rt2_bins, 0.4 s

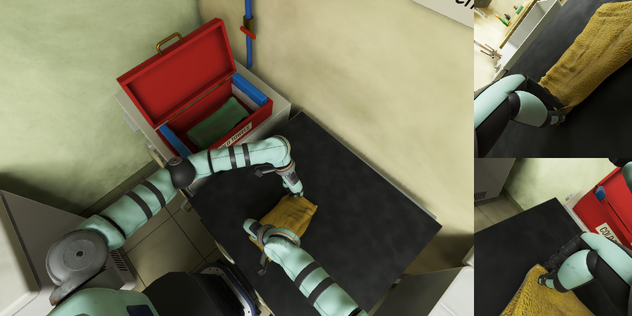R 399 74 876, 0 -1 -100, -4 100 -1, 2, tips 12 26 105, 18 41 105, 4 40 106. L 588 84 877, 0 -1 -100, -5 100 -1, 1, tips 13 -33 105, 19 -47 106, 4 -47 104. Base. Camera 322 -23 1693, 24 37 -90, 75 -66 -7

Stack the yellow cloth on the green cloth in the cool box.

0 134 142 169 129 132 121 255 128 128 128 128 128 128 128 128 128 135 140 168 134 121 128 255 128 128 128 128 128 128 128 128 128 128 128 128
